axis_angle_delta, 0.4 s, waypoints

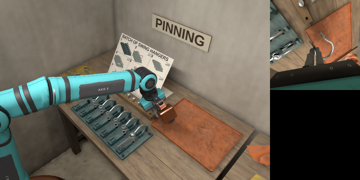R 740 -92 137, 28 -16 -95, 95 -8 29, 8. Base. Camera 258 -609 900, 42 62 -66, 83 -56 0

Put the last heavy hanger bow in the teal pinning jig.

position: -5.4 12.0 4.1; rotation: -0.74 0.23 0.63 45.0; gripper: 0.0
base: 0.0 0.0 0.0
